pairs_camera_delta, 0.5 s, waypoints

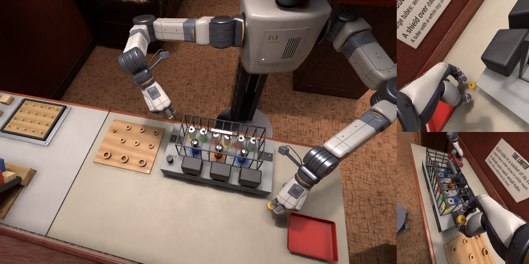R -114 -80 798, 15 41 90, 53 74 -42, 18, tips 15 29 124, 24 61 125, 6 64 125, -10 43 56, -22 42 50. L 292 244 749, 5 47 88, 64 -69 33, 36, tips 15 -21 125, 23 -72 126, 6 -72 125, -10 -40 66, -21 -39 60. Base. Camera 854, -4 -47 -88

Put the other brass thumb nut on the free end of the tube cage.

R: position x=+5 y=+91 z=+55 rotation rx=+0.5 ry=+4.0 rz=+8.8 grip=-15 thumb thumb_x=+1 thumb_y=+10 thumb_z=-3 index index_x=-1 index_y=-4 index_z=-1 middle middle_x=+0 middle_y=-6 middle_z=-2 ring ring_x=+0 ring_y=+0 ring_z=+0 little little_x=+0 little_y=+0 little_z=+0 | L: position x=-16 y=+28 z=+17 rotation rx=+0.0 ry=+1.0 rz=+2.9 thumb thumb_x=+0 thumb_y=+0 thumb_z=+0 index index_x=+0 index_y=+0 index_z=+0 middle middle_x=+0 middle_y=+0 middle_z=+0 ring ring_x=+0 ring_y=+0 ring_z=+0 little little_x=+0 little_y=+0 little_z=+0 | base forward=+0 left=+0 turn_left=+0.0
